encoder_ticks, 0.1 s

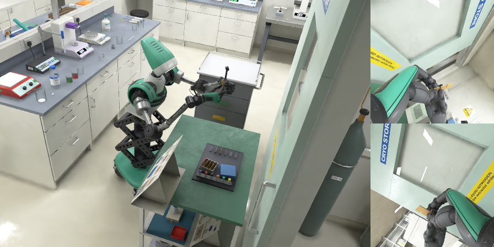R joints 68 41 -14 101 73 -35 92, 619 -185 471, 26 91 32, 95 -30 7, 0, tips 15 38 124, 24 50 125, 6 51 124, -10 42 56, -22 42 51. L joints 90 4 -41 68 99 -26 61, 624 -158 458, -23 -93 29, -97 21 -8, 0, tips 14 -40 124, 23 -52 125, 6 -53 125, -10 -43 56, -22 -42 51. Torso joints 178. Base. Camera 989 -1858 1386, -27 77 -58, 92 39 9
2826,2518,1888,3197,2882,1655,3098,0,15,38,124,24,50,125,6,51,124,-10,42,56,-22,42,51,3071,2096,1578,2824,3170,1750,2741,0,14,-40,124,23,-52,125,6,-53,125,-10,-43,56,-22,-42,51,178,0,0,2048

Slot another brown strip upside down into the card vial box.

2804,2416,1976,3196,2833,1569,3049,0,16,48,121,22,43,123,6,49,123,-10,42,56,-22,42,51,3071,2097,1579,2825,3170,1750,2742,0,15,-50,121,22,-49,123,6,-47,122,-11,-42,56,-22,-42,51,178,0,0,2048
